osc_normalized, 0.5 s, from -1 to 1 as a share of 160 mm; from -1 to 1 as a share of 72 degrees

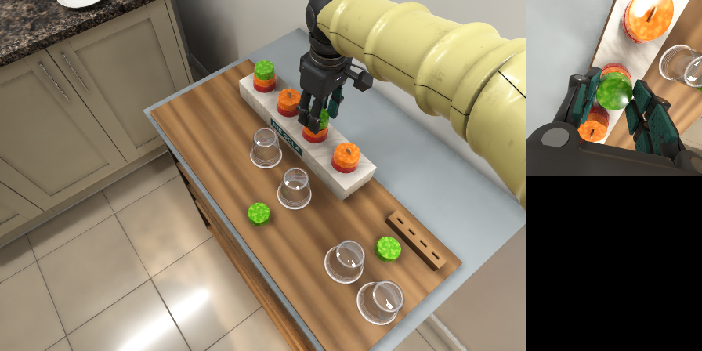R 820 -103 1012, 0 0 -100, -93 36 0, 46. Camera 360 -203 1566, 44 23 -87, 41 -91 -3

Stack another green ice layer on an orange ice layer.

[0.000, -0.002, -0.031, -0.005, -0.003, -0.288, 0.29]
